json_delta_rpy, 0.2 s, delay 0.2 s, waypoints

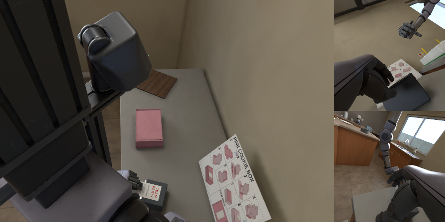R 171 -191 225, -20 21 -96, 3 98 20, 78, tips 15 0 124, 25 93 125, 5 93 125, -11 40 66, -27 37 59. L 296 38 78, 37 -78 -50, -22 45 -86, 14, tips 15 -32 124, 22 -63 125, 5 -60 125, -11 -40 66, -27 -38 59. Base. Camera -57 -290 1252, 55 34 -76, 61 -79 8

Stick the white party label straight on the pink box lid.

{"right": {"position": {"x": 0.6, "y": 0.5, "z": 0.2}, "thumb": {"thumb_x": 0.7, "thumb_y": 1.0, "thumb_z": 0.2}, "index": {"index_x": 0.1, "index_y": -0.5, "index_z": 0.0}, "middle": {"middle_x": 0.0, "middle_y": -0.5, "middle_z": 0.0}, "ring": {"ring_x": -0.2, "ring_y": 0.0, "ring_z": 0.1}, "little": {"little_x": -0.4, "little_y": -0.2, "little_z": -0.7}}, "left": {"position": {"x": 0.1, "y": 0.0, "z": 0.0}, "grip": 0.02, "thumb": {"thumb_x": 0.0, "thumb_y": -6.3, "thumb_z": 0.0}, "index": {"index_x": -0.2, "index_y": 6.4, "index_z": 0.1}, "middle": {"middle_x": 0.0, "middle_y": 8.2, "middle_z": 0.1}, "ring": {"ring_x": -0.3, "ring_y": 0.2, "ring_z": -0.4}, "little": {"little_x": -0.2, "little_y": 0.5, "little_z": -0.5}}, "base": {"forward": 0.0, "left": 0.4, "turn_left": 0.0}}
